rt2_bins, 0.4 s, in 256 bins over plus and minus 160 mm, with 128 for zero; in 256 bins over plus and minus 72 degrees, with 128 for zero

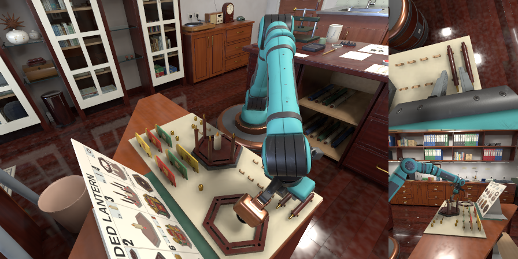R 769 433 56, -41 9 -91, 21 98 0, 28. Base. Camera 1198 474 546, -59 -55 -58, -65 76 -5

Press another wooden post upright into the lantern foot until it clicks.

0 128 128 114 128 128 128 191 128 128 128
